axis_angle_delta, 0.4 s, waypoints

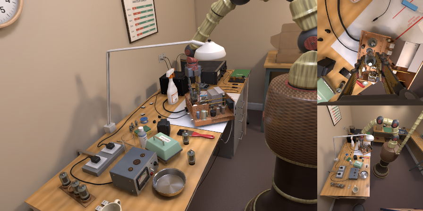R 622 -205 173, 0 0 -100, -70 -72 0, 36. Base. Camera 232 1075 764, 42 -79 -44, -91 -40 -14

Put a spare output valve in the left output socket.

position: 0.1 0.1 -0.6; rotation: -0.37 -0.92 -0.08 0.2; gripper: 2.6
base: 0.0 0.0 0.0
